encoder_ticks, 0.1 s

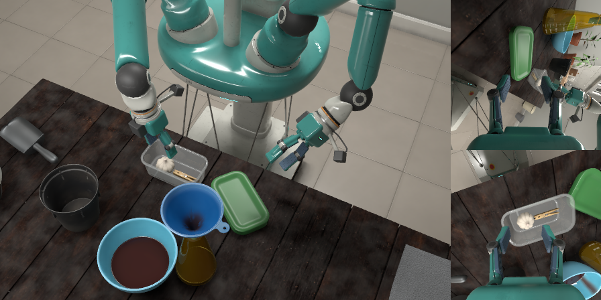R joints -25 57 63 -9 71 45, 547 46 93, -10 14 -99, 26 96 11, 61. L joints 39 14 125 69 39 -50, 464 322 104, 63 -48 -61, 48 -37 79, 60. Torso joints 502. Camera 1175 519 1082, -55 -26 -79, -45 89 2
1761,2695,2767,1946,2854,2557,61,2490,2211,3468,2832,2491,1483,60,502

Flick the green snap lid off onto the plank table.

1724,2697,2775,1869,2846,2500,58,2493,2208,3466,2823,2496,1491,60,502
